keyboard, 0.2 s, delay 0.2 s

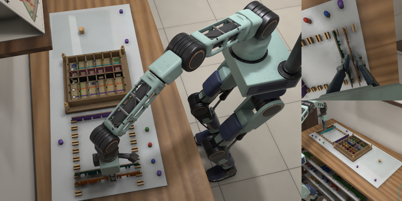R -136 1179 459, -1 100 0, 18 0 -98, 20. Base. Camera 1231, 0 83 55, 100 0 0

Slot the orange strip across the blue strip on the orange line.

> f1 x20
